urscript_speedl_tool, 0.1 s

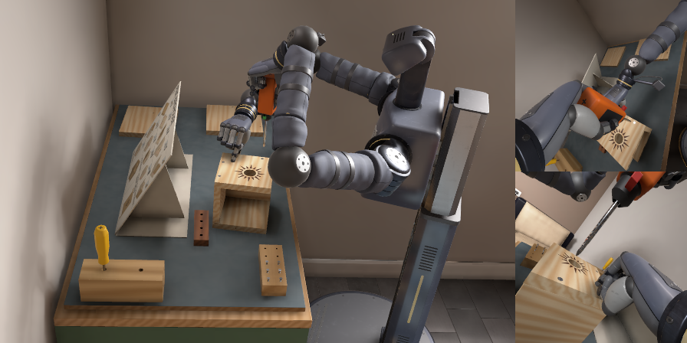R 1 915 1440, -20 76 -62, -22 -65 -73, 0, tips 21 44 80, 17 50 125, 6 44 74, -10 40 66, -22 38 60. L 76 725 1447, 0 100 1, 77 1 -64, 34, tips 29 -21 124, 22 -73 126, 5 -67 124, -10 -43 56, -22 -42 51. Base. Camera 1093, 4 55 83, 100 -8 0

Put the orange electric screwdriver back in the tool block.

speedl(in_tool([0.000, 0.000, 0.000, 0.00, 0.00, 0.00]), a=5) # right
rq_move(255) # right
set_thumb([0.000, 0.000, 0.000]) # right
set_index([0.000, 0.000, 0.000]) # right
set_middle([0.000, 0.000, 0.000]) # right
set_ring([0.000, 0.000, 0.000]) # right
set_little([0.000, 0.000, 0.000]) # right
speedl(in_tool([-0.006, -0.003, 0.003, 0.00, 0.00, 0.00]), a=5) # left
rq_move(205) # left
set_thumb([0.000, 0.000, 0.000]) # left
set_index([0.000, 0.000, 0.000]) # left
set_middle([0.000, 0.000, 0.000]) # left
set_ring([0.000, 0.000, 0.000]) # left
set_little([0.000, 0.000, 0.000]) # left
set_base([0.000, 0.000, 0.00])
